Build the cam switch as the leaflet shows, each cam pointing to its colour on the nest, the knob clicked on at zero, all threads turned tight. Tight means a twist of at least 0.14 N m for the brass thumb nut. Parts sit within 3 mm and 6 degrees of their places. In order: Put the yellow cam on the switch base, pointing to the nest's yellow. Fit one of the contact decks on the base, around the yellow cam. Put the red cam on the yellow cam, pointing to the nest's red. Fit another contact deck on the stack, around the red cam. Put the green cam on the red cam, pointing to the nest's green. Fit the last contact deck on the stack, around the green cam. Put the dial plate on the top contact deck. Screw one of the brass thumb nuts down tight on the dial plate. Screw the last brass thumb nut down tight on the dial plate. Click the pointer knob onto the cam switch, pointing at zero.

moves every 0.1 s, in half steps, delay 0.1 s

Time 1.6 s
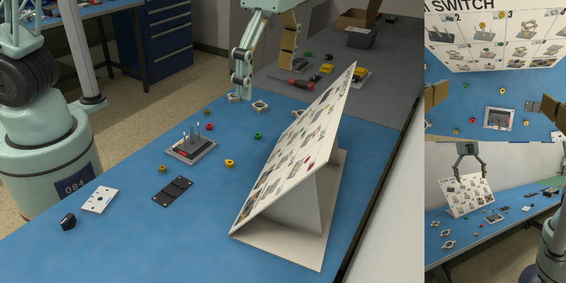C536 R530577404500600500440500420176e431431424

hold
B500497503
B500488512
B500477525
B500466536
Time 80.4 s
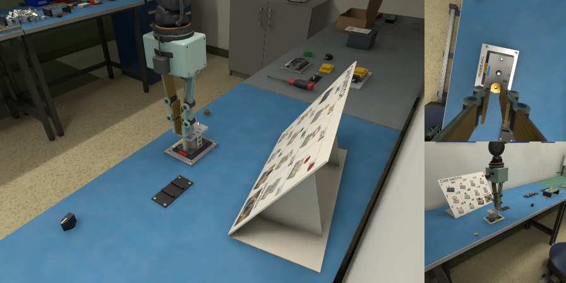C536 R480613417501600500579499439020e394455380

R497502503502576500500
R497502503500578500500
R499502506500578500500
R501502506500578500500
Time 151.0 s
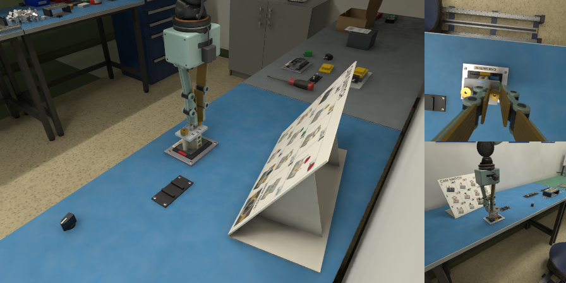C536 R489614432500600500568500573020e401463389

R505502503500580500500
R505502503500580500500
R506502501500580498500
R506502501500582498500
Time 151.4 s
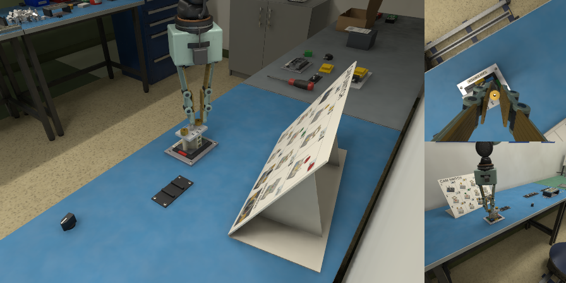C536 R490614432500600500598501520020e402464389

R506502499500582500500
R506502499500580500500
R507502497500580498500
R505502497500580498500
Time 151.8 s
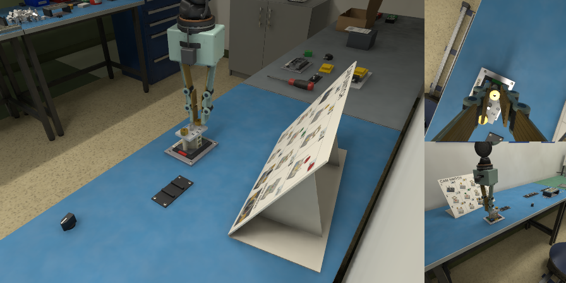C536 R491614432500600500591500458020e402464389

R505502497500582500500
R505502497500582500500
R505502495500580500500
R503502495500580498500
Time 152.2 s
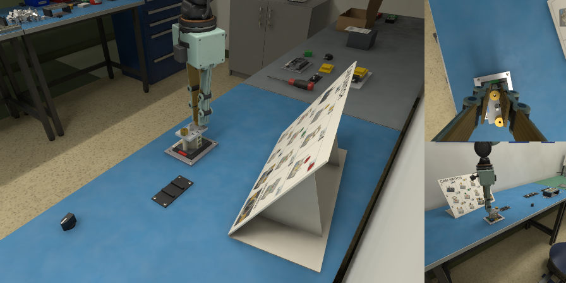C536 R492614431500600500549500413020e403465389

R501502494500582498500
R501500494500582500500
R499502494500580502500
R499502494500580500500
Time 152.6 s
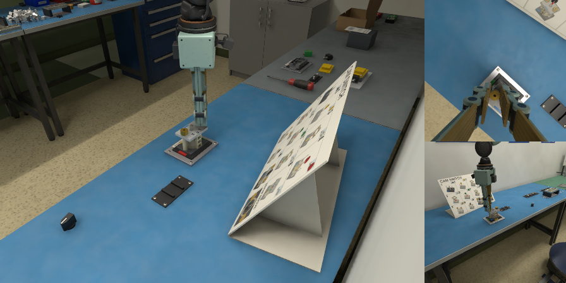C536 R492614430500600500489500401020e403464388

R499500496500582500500
R497500495500580500500
R497500497498550500500
R498500500498518500500
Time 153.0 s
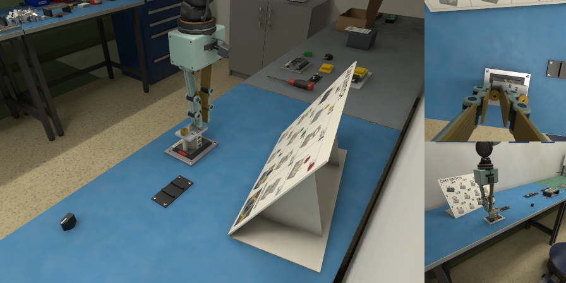C536 R492614429500600500435501424020e402464387

hold
hold
R500500500502514500500
R498500498500528500500
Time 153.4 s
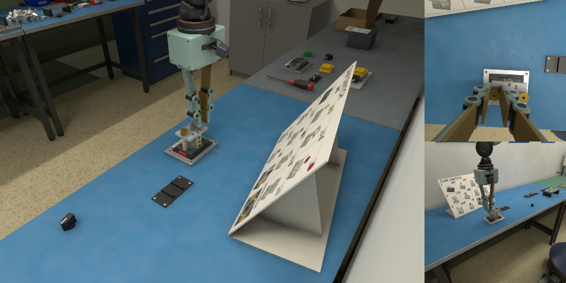C536 R492614429500600500432500427020e402464388

R498500500500522500500
hold
R500500500
hold
R500500500500500502510
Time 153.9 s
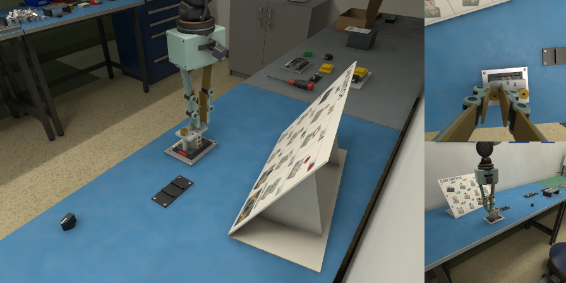C536 R491614429501600500424500436020e402463387

R500500500500500500504
hold
hold
R500498500
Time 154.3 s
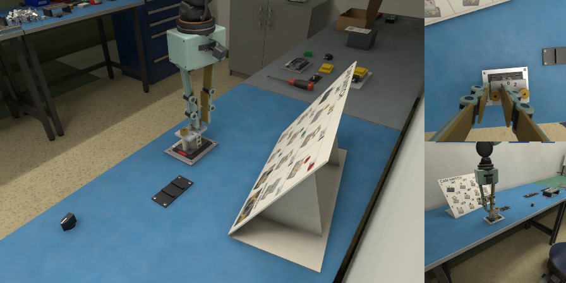C536 R491614429501600500424500435024e402463387

R500482500
R497466497
R481466482500496500500
R463476461500492502524
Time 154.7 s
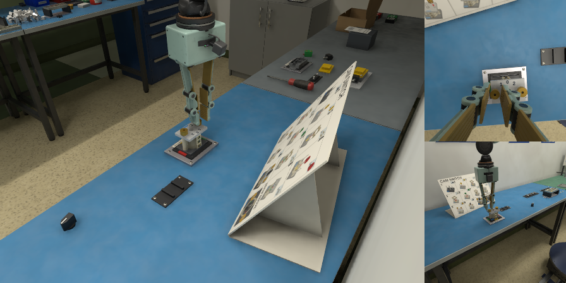C536 R491610428501600500424500436024e400462387

R442490438500490502500
R425502421500486500500
R416508413500484500500
R415512412500484502500
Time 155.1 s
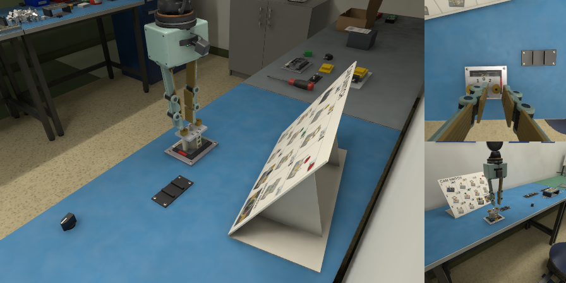C536 R479608416501600500429501430037e391452379

R416516413497484503500
R418518413497484503500
R420522415497484503500
R420522415497486503500
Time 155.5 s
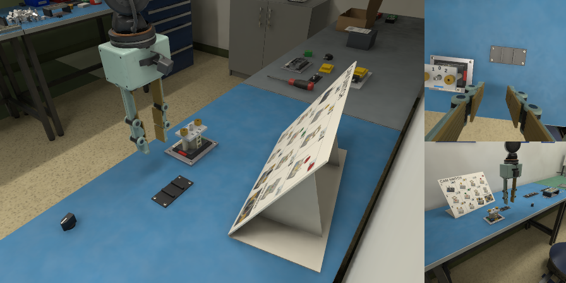C536 R461611397502600501438502421048e380443368

R418522415495486505500
R418522415495484505500
R420524415497484503500
R420522415497484503500
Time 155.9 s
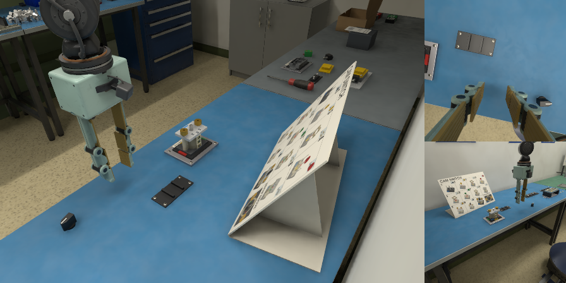C536 R443616379501600501448502415048e372437359

R422522418495486503500
R426522425495486503500
R445516443497490503500
R465508464497494503500
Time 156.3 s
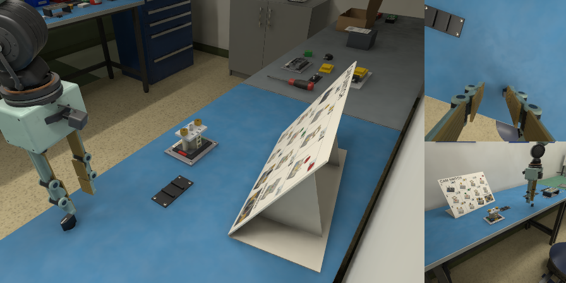C536 R425621361502600502458502409048e366434351

R485504483495496503500
hold
R500502500
R500502500
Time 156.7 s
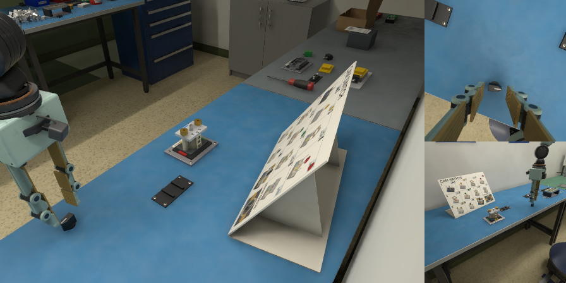C536 R420622356501600501461501408048e365433348

R502502500
R502512502
R500524502500498502500
R500532500
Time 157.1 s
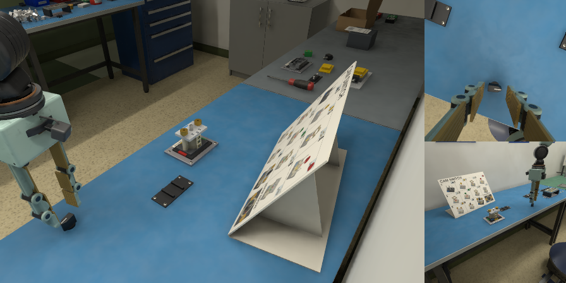C536 R420624356500600500461500408048e367434349

R500532500
R500526500
R500514500500500498479
R500504500
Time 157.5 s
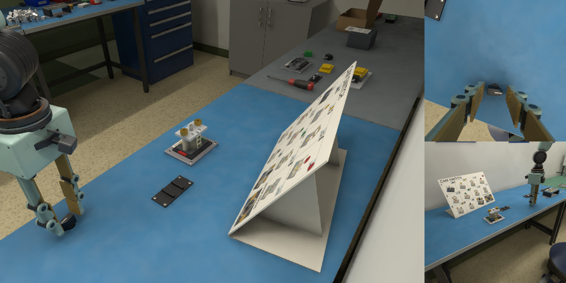C536 R420630356499600500462500407048e374437350

hold
hold
hold
hold
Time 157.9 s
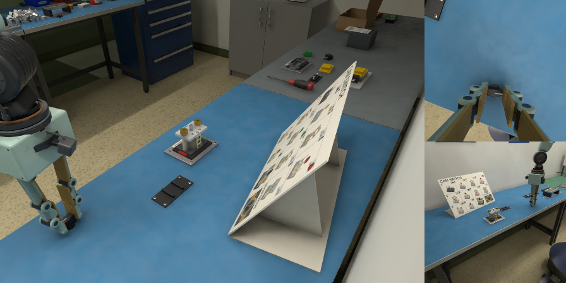C536 R420631356500600500462500407031e374438350

R500498500500500500494
R500480500
R505460505500498500500
R522450523500488500500
R544454544500476502500
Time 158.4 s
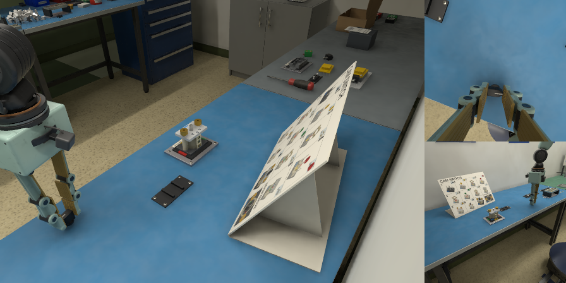C536 R421626356501600500463500407031e369435350

R565462569500462502500
R582468587500452500500
R588472595502450500500
R590474595504450499500
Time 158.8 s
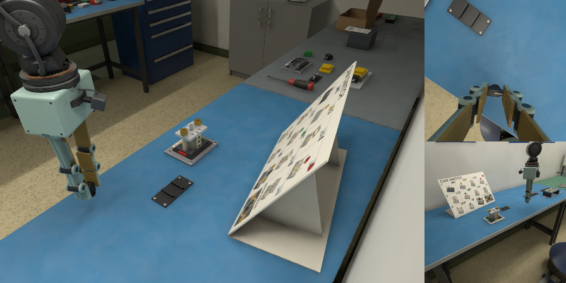C536 R434617370499600498489498401031e369435356

R590474595505448497500
R588474595505448497500
R591474593505448497500
R591476593505450497500
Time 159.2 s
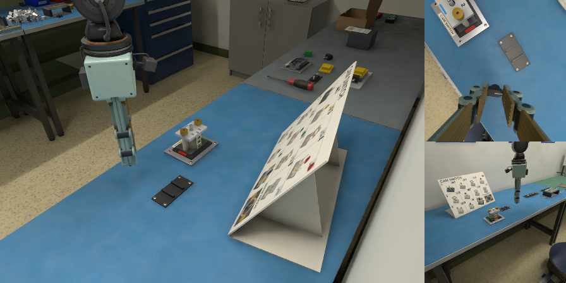C536 R453611390499600498527499404031e377441366

R587482592503450497500
R585488590503450497500
R584498587503452497500
R577504580505456497500
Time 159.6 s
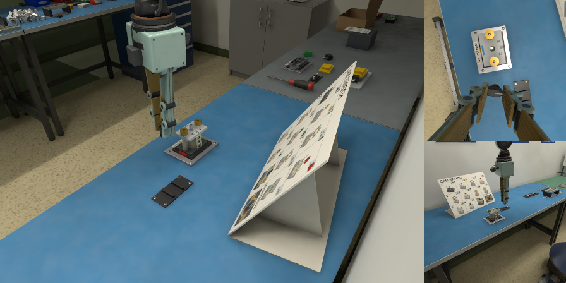C536 R472606410499600498561499421031e387449376

R560510562505468497500
R539508539503480497500
R519506518503490495500
hold
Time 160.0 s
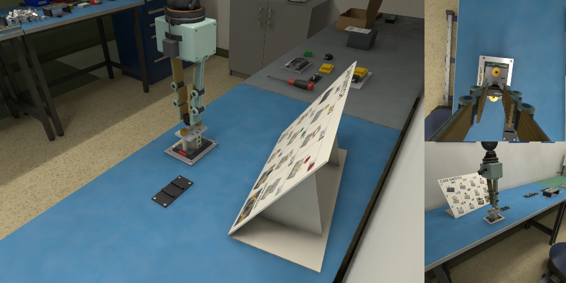C536 R485607423498600499579500438031e396458384

hold
R500500500
R500502500500498502490
R498504500
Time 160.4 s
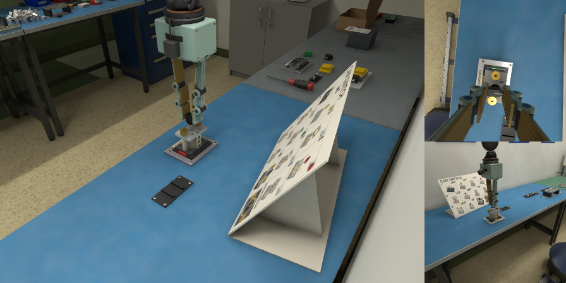C536 R486607424501600500580499440031e396457383

R498506500
R498508502
R500512500
R500514500
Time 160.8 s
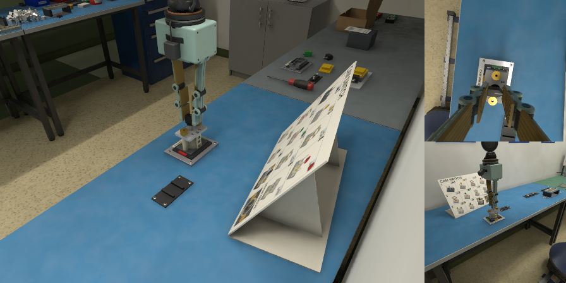C536 R486608424500600500580500440031e396458384

R500514500
R500514500
R500514500
R500512500
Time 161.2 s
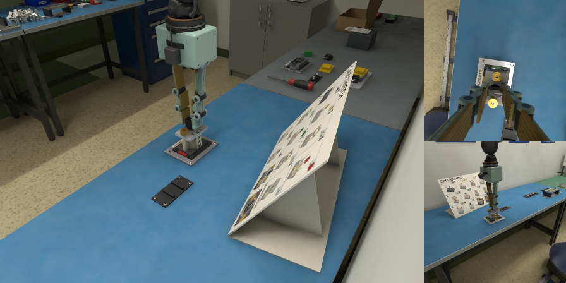C536 R486612424500600500580500440031e398459384

R500510500
R500516500
R500520500
R500524500
R500528500
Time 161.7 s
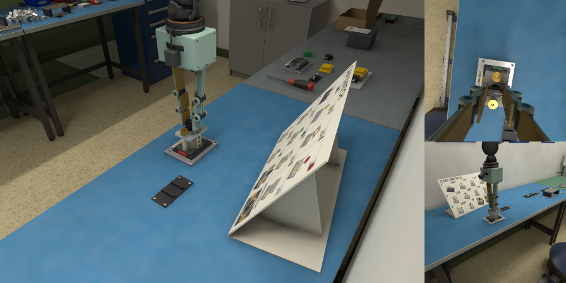C536 R486613424500600500580500440031e398459385

R500530500
hold
hold
R500518500
R500510500
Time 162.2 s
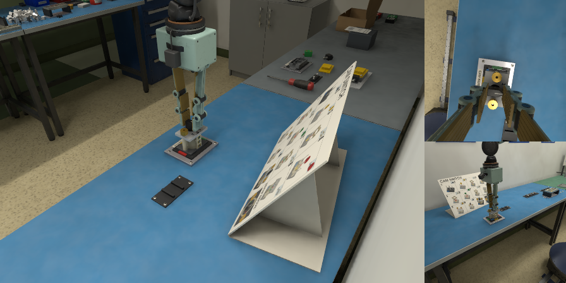C536 R486613424500600500580500440031e398459385

R500502500
R500494500
R500492500
hold
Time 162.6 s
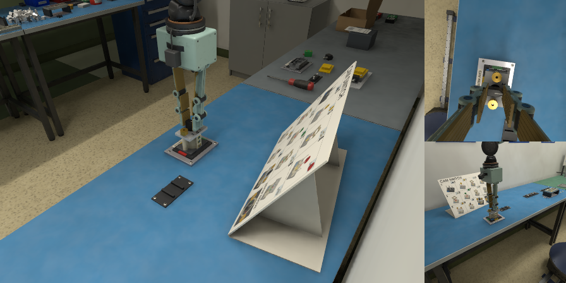C536 R486613424500600500580500440031e398459385

hold
hold
R500502500
R500506500500500500515
hold
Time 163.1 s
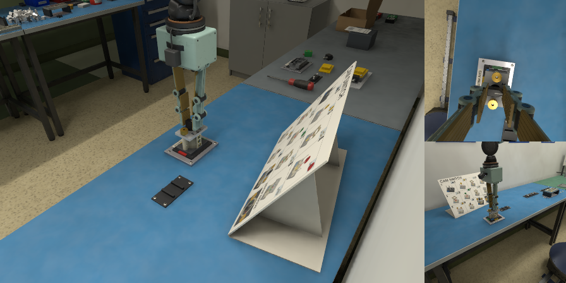C536 R486613424500600500580500440031e398459385

R500502500
hold
R500498500
R500486500
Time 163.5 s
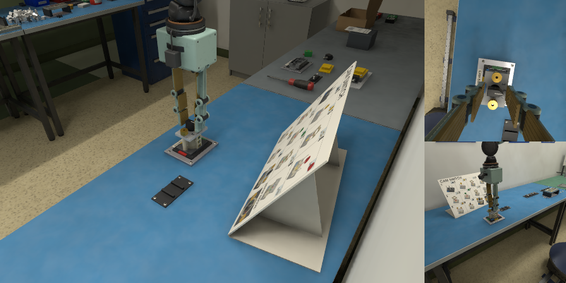C536 R486613424500600500580500440046e398459385

R500468500
R500442500
R498420500500500500540
R498410500500500500540
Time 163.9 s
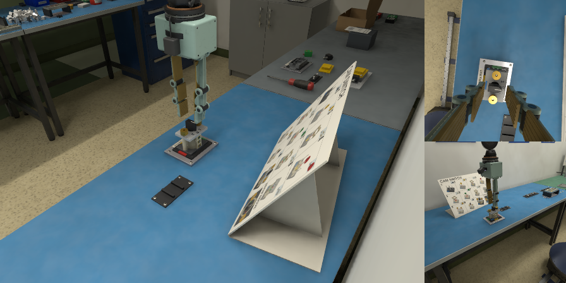C536 R486603424500600500580500440046e395457383

R500414500500500500540
R500436500500500502540
R500460500500500502531
R500484500
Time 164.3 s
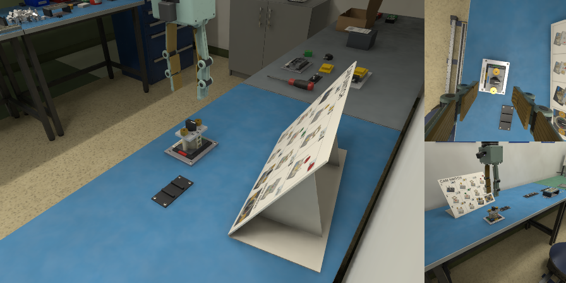C536 R485587424501600500580500440080e388451380

hold
R502502500
hold
hold
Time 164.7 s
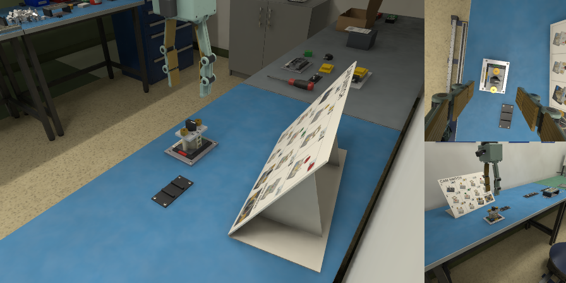C536 R486586424500600500580500440090e388450380

hold
hold
hold
hold
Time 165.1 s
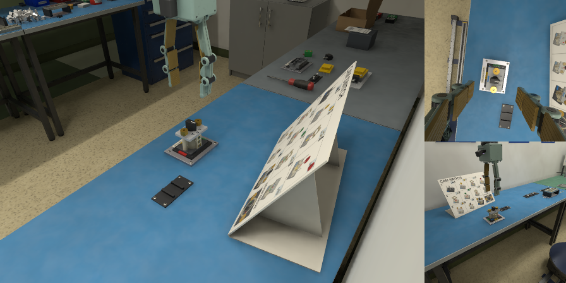C536 R486586424500600500580500440090e388451380

hold
hold
hold
hold
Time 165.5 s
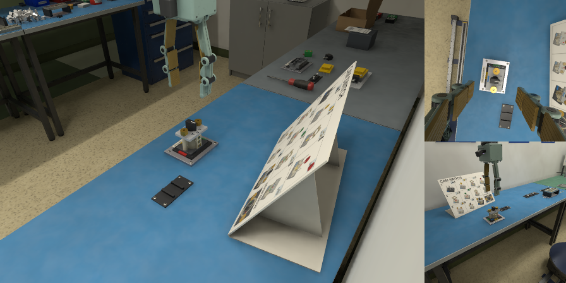C536 R486586424500600500580500440090e388451380

done
